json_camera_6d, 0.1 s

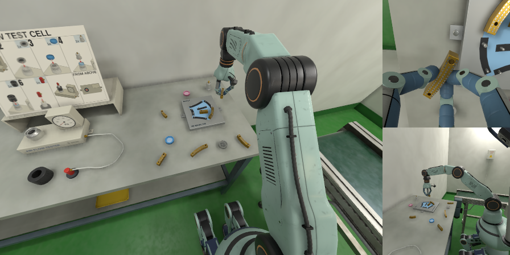R 154 -185 738, 0 62 79, -98 -16 13, 6, tips 0 -19 146, 6 4 145, -6 4 145. Base. Head -14 52. Camera 1364, 0 -62 -79
{"arm": {"position": [0.154, -0.185, 0.738], "rotation": [-0.203, 0.770, -0.605, -0.979, -0.157, 0.129], "gripper": 0.006, "thumb": [0.000, -0.019, 0.146], "index": [0.006, 0.004, 0.145], "middle": [-0.006, 0.004, 0.145]}, "base": [0.000, 0.000, 0.000], "head": [-0.244, 0.908]}

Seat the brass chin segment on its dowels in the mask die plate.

{"arm": {"position": [0.128, -0.167, 0.713], "rotation": [-0.547, 0.658, -0.518, -0.837, -0.428, 0.340], "gripper": 0.000, "thumb": [0.000, -0.004, 0.139], "index": [-0.006, -0.006, 0.137], "middle": [0.005, -0.006, 0.137]}, "base": [0.000, 0.000, 0.000], "head": [-0.246, 0.906]}
